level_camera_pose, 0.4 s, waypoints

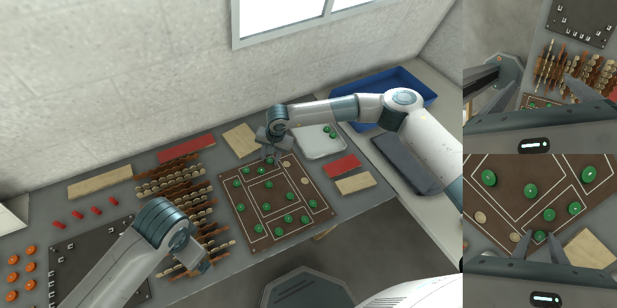R 133 856 507, 0 100 0, -90 0 43, 42. L -128 662 118, 0 100 0, -76 0 65, 128. Base. Camera 880, -2 85 53, 100 3 0
R533714377500600500410500543042 L468666279500600500424500565128 B500500500

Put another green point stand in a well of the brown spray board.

R534711377499600501410499543042
